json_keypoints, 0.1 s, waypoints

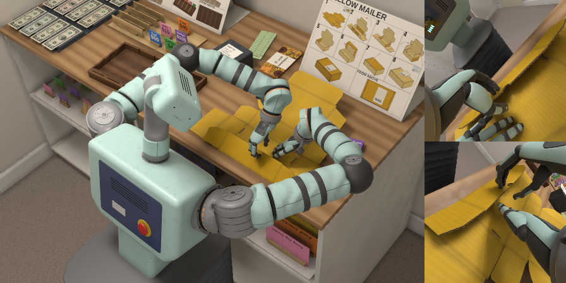R 506 -116 818, 1 -30 -96, 1 96 -30, 25, tips 47 87 62, 23 120 82, 4 129 85. L 460 -13 852, 17 0 -98, 98 -1 17, 30, tips 13 -18 105, 18 -61 105, 4 -60 105. Base. Camera -508 -832 2230, 47 50 -72, 67 -74 -8
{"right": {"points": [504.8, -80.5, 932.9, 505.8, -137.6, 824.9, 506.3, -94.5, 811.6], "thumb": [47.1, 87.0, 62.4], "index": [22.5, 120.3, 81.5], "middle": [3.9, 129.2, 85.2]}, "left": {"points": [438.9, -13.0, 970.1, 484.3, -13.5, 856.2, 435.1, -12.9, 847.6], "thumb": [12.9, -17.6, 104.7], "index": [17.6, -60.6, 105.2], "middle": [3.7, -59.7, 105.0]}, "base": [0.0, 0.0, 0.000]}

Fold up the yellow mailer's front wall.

{"right": {"points": [503.2, -79.5, 923.7, 503.9, -134.9, 816.1, 503.7, -106.3, 805.7], "thumb": [46.8, 87.4, 62.8], "index": [22.6, 120.3, 81.6], "middle": [12.3, 106.7, 102.6]}, "left": {"points": [405.2, -11.2, 977.5, 461.0, -12.0, 868.9, 417.4, -11.6, 856.0], "thumb": [13.0, -17.5, 104.5], "index": [17.5, -60.5, 105.3], "middle": [4.1, -50.8, 103.2]}, "base": [0.6, -0.2, 0.000]}
